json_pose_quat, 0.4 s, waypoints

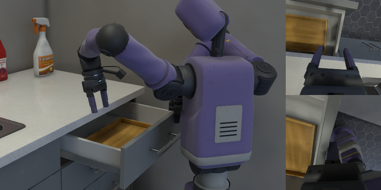R 269 23 852, 24 -11 -96, -36 -93 2, 0. L 162 344 963, -17 -18 -97, -72 70 -1, 56. Camera -925 551 1355, 91 -29 -30, -29 -95 4
{"right": {"position": [0.269, 0.023, 0.852], "rotation": [0.033, 0.974, -0.183, 0.132], "gripper": 0.000}, "left": {"position": [0.162, 0.344, 0.963], "rotation": [0.113, 0.385, -0.914, 0.051], "gripper": 0.056}}

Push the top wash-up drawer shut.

{"right": {"position": [0.321, 0.073, 0.834], "rotation": [-0.109, 0.958, -0.214, 0.154]}, "left": {"position": [0.163, 0.345, 0.963], "rotation": [0.114, 0.385, -0.914, 0.051]}}
